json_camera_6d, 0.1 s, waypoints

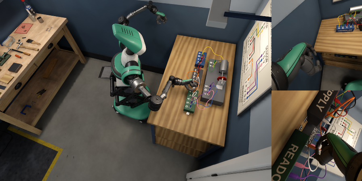R 513 -4 1388, 62 72 -31, 79 -58 21, 0, tips 15 38 107, 20 53 109, 6 45 63, -10 43 56, -22 42 51. L 266 -672 1647, 14 75 64, -98 20 -2, 9, tips 18 -30 106, 18 -64 107, 7 -43 74, -10 -40 66, -21 -39 59. Base. Camera 1347, -11 -49 -86
{"right": {"position": [0.513, -0.004, 1.388], "rotation": [0.030, 0.373, 0.927, 0.787, -0.580, 0.208], "gripper": 0.000, "thumb": [0.015, 0.038, 0.107], "index": [0.020, 0.053, 0.109], "middle": [0.006, 0.045, 0.063], "ring": [-0.010, 0.043, 0.056], "little": [-0.022, 0.042, 0.051]}, "left": {"position": [0.266, -0.672, 1.647], "rotation": [0.145, 0.627, -0.766, -0.979, 0.202, -0.020], "gripper": 0.009, "thumb": [0.018, -0.030, 0.106], "index": [0.018, -0.064, 0.107], "middle": [0.007, -0.043, 0.074], "ring": [-0.010, -0.040, 0.066], "little": [-0.021, -0.039, 0.059]}, "base": [0.000, 0.000, 0.000]}

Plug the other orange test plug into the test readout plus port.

{"right": {"position": [0.515, 0.007, 1.406], "rotation": [-0.058, 0.281, 0.958, 0.786, -0.578, 0.217], "gripper": 0.001, "thumb": [0.018, 0.050, 0.100], "index": [0.021, 0.042, 0.102], "middle": [0.006, 0.045, 0.063], "ring": [-0.010, 0.043, 0.057], "little": [-0.022, 0.042, 0.051]}, "left": {"position": [0.267, -0.673, 1.647], "rotation": [0.138, 0.639, -0.757, -0.981, 0.193, -0.015], "gripper": 0.009, "thumb": [0.018, -0.030, 0.106], "index": [0.018, -0.064, 0.107], "middle": [0.006, -0.043, 0.074], "ring": [-0.010, -0.040, 0.067], "little": [-0.021, -0.039, 0.059]}, "base": [0.000, 0.000, 0.001]}
